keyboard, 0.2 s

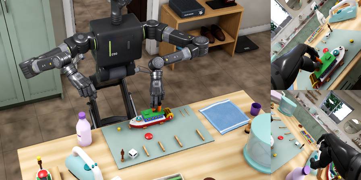R -203 1127 1304, 25 94 -23, 69 -34 -64, 39, tips 15 10 115, 15 84 116, 7 43 74, -10 40 66, -21 39 59. L 113 1298 1448, 0 98 -20, -2 20 98, 13, tips 15 -34 124, 24 -61 125, 5 -63 124, -10 -43 56, -22 -42 51. Base. Camera 1429, 1 64 77, 100 -1 0

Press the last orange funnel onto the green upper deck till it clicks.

L> s1 i1 x13
